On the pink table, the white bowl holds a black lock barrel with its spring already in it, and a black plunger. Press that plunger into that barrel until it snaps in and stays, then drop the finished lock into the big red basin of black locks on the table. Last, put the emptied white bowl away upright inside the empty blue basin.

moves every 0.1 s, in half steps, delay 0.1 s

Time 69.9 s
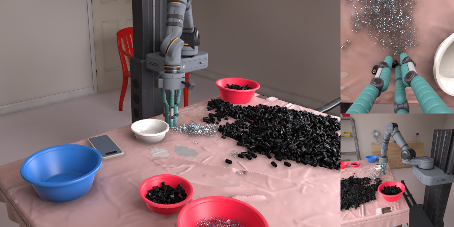C522 R503632552501599488507488401019e509509593

hold
hold
hold
hold
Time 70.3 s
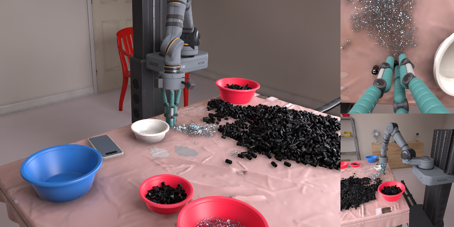C522 R502632552501599488507488401012e509509593

hold
hold
R500500500500500500505
hold
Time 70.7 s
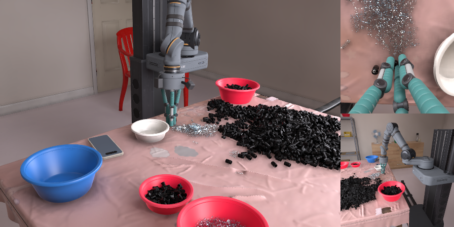C522 R503632552501599488507488401011e509509593

hold
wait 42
R500488500499498497500
R500478500497496494500
R500480500496492491500
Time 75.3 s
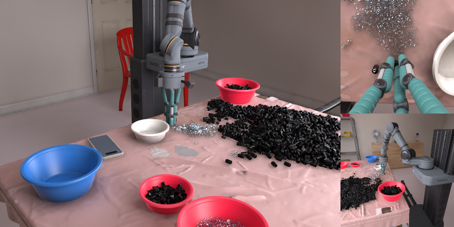C522 R503629552503599487508487401011e508507594

R498490499493488487500
R498496499492488485500
R496494500491488484500
R496492500491486484500
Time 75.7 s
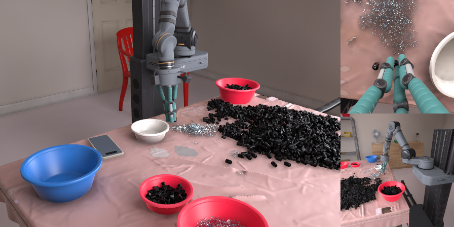C522 R502627551514597482515480403011e502506596

R496492500489484483500
R496494498488482480500
R496494500485482481500
R496494498481482481500
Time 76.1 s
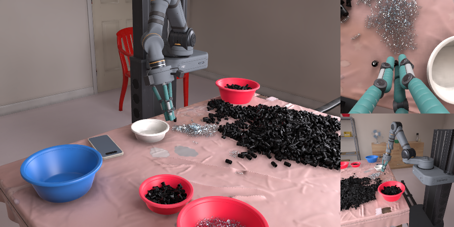C522 R502626551529593476523469408011e494507597

R496496498478484482500
R494498499477484483500
R494500499474484486500
R494502499471486487500
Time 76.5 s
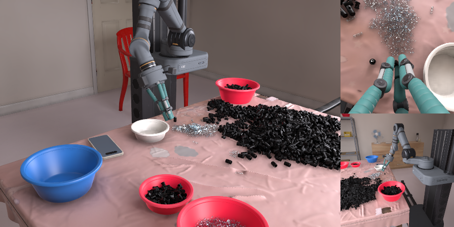C522 R500625551544583465528450418011e484511598

R494502499469486486500
R492500498469486486500
R492500498468486488500
R494500499466488487500
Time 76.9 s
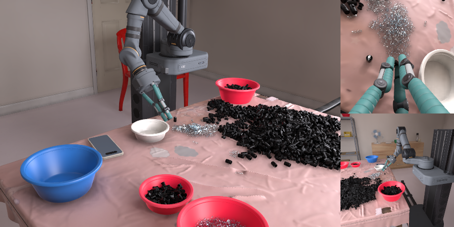C522 R499625550556568452529430435011e471519598

R494500499466490487500
R492500498467490489500
R492502498467492489500
R494504499469494490500
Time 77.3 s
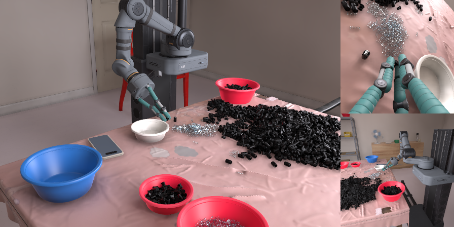C522 R497625550565549442526414456011e459531600

R496506500472496492500
R498512499476498494500
R498516499478500495500
R500516500481500497500
